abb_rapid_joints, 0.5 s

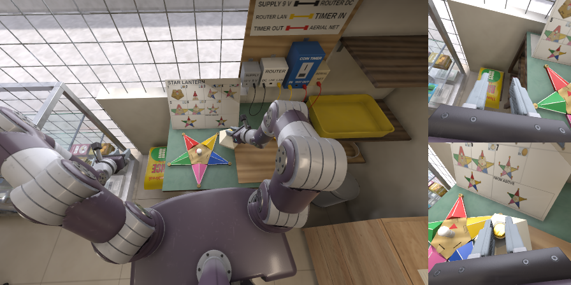R joints 15 15 85 67 126 44 12, 490 -177 147, 68 39 -62, 50 -86 1, 22. L joints 43 37 27 124 -44 -57 173, 418 345 201, 78 -7 -62, -9 -100 0, 40. Torso joints 806. Base. Camera 8 -10 886, 50 -8 -86, -16 -99 0
T_ROB_R: MoveAbsJ [15.4,15.2,84.6,67.2,125.9,43.5,12.5], vmax, fine, tool0;
T_ROB_R: g_MoveTo 22.3;
T_ROB_L: MoveAbsJ [43.1,37.2,27.0,123.8,-44.3,-57.1,173.1], vmax, fine, tool0;
T_ROB_L: g_MoveTo 39.8;
Set_torso [806.3];
Set_base [0.0,0.0,0.0];

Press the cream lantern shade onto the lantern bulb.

T_ROB_R: MoveAbsJ [-3.2,11.3,85.2,70.3,129.2,43.0,12.6], vmax, fine, tool0;
T_ROB_R: g_MoveTo 16.5;
T_ROB_L: MoveAbsJ [43.1,37.3,27.1,123.7,-44.3,-57.1,173.0], vmax, fine, tool0;
